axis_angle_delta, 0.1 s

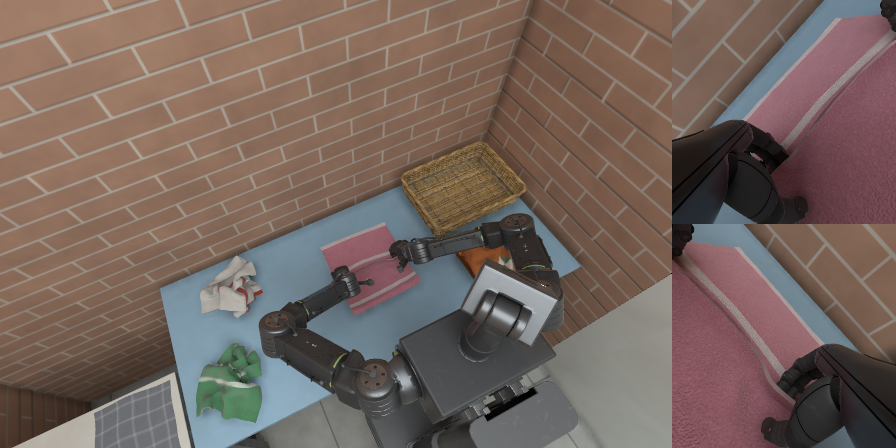R 492 -106 18, -5 0 -100, 99 14 -5, 27, tips 13 20 103, 17 60 105, 3 60 105, -10 56 103, -23 57 92. L 494 107 18, -5 1 -100, -99 14 5, 34, tips 13 -18 104, 17 -63 105, 3 -65 105, -10 -61 102, -23 -63 92. Base. Camera -35 286 1328, 50 -16 -85, -42 -91 -7

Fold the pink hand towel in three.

right position: -1.1 0.0 -0.1; rotation: -0.28 0.96 -0.06 0.2; gripper: 2.7; thumb: 0.0 -0.1 0.1; index: 0.0 -0.1 0.0; middle: 0.0 -0.1 0.0; ring: 0.0 -0.2 0.0; little: 0.0 -0.1 0.0
left position: -1.1 0.0 -0.1; rotation: -0.06 0.99 -0.11 0.2; gripper: 3.4; thumb: 0.1 0.0 0.0; index: 0.0 0.1 0.0; middle: 0.0 0.2 0.0; ring: 0.0 0.3 0.0; little: 0.0 0.3 0.0
base: 0.0 0.0 0.0
